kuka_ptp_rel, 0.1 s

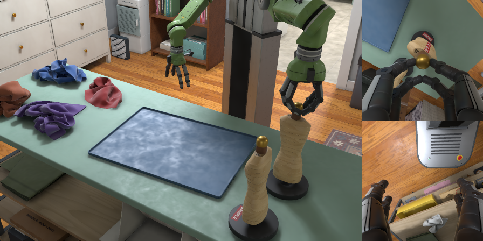R joints -8 -68 67 53 163 61 82, 179 -183 724, 0 0 -100, 0 100 0, 126, tips 18 -74 147, 18 74 147, -18 74 147, -18 -74 147. L joints 66 59 7 36 45 -126 -51, 332 762 1067, 0 0 -100, -87 50 0, 21, tips 18 19 146, 18 -18 146, -18 -6 142, -18 6 142. Torso joints 836. Base. Camera 1092 1442 1627, -42 -74 -52, -86 50 -1

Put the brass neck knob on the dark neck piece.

L: PTP_REL {A1 -0.30, A2 -0.31, A3 -0.28, A4 1.07, A5 0.60, A6 -1.00, A7 -11.43}
L: GRIP(5.8)
L: SET_middle({middle_x 0.0, middle_y -0.9, middle_z 0.0})
